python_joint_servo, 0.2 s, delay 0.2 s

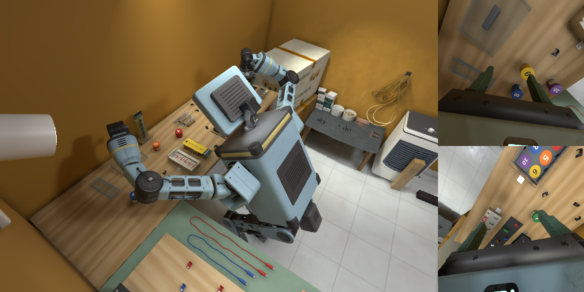R joints 165 72 -97 104 -69 115 -105, 433 -416 1005, 0 1 -100, 62 78 1, 110. L joints 153 52 -106 79 -75 99 -37, 581 392 932, 0 -1 -100, -89 -46 0, 72. Torso joints 255. Base. Camera -191 766 1827, 39 -58 -72, -82 -58 3
right.servo_j([2.878, 1.249, -1.693, 1.818, -1.209, 2.006, -1.830])
right.gripper.move(0.110)
left.servo_j([2.667, 0.911, -1.842, 1.376, -1.310, 1.721, -0.644])
left.gripper.move(0.072)
torso.move(0.255)
base.move(0.000, 0.000, 0.000)

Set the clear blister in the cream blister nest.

right.servo_j([2.879, 1.248, -1.692, 1.819, -1.209, 2.006, -1.830])
left.servo_j([2.618, 0.887, -1.868, 1.136, -1.349, 1.704, -0.246])
